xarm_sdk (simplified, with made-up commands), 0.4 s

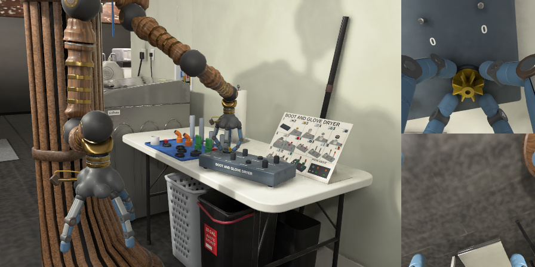R 301 -601 92, 0 0 -100, 42 91 0, 195, tips 0 -110 179, 109 0 179, 0 109 179, -109 0 179. L 534 385 94, -1 -1 -100, -100 0 1, 47, tips 0 33 179, 34 0 179, 0 -34 179, -35 0 179. Base. Camera 720 -1440 547, -17 96 -20, 98 18 2
right.set_servo_cartesian([301.2, -600.6, 91.6, 179.9, 0.0, 155.1])
right.set_gripper_position(850)
right.move_thumb(0.0, -109.6, 178.9)
right.move_index(109.4, 0.0, 179.0)
right.move_middle(0.0, 109.4, 179.0)
right.move_ring(-109.4, 0.0, 179.0)
left.set_servo_cartesian([533.7, 385.2, 94.3, 179.6, -0.7, -90.0])
left.set_gripper_position(205)
left.move_thumb(0.0, 33.1, 178.8)
left.move_index(33.8, 0.2, 179.1)
left.move_middle(-0.3, -33.7, 179.3)
left.move_ring(-35.2, -0.2, 179.4)
base.move(0.0, 0.0, 0.0)

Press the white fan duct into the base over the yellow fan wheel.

right.set_servo_cartesian([301.1, -600.7, 91.5, 179.9, 0.0, 155.1])
left.set_servo_cartesian([533.1, 385.7, 101.3, 179.6, -0.7, -90.0])
left.set_gripper_position(199)
left.move_thumb(0.0, 32.9, 178.6)
left.move_index(33.2, 0.3, 178.9)
left.move_middle(-0.3, -33.1, 179.2)
left.move_ring(-33.2, -0.2, 179.0)
base.move(0.0, -0.3, 0.0)
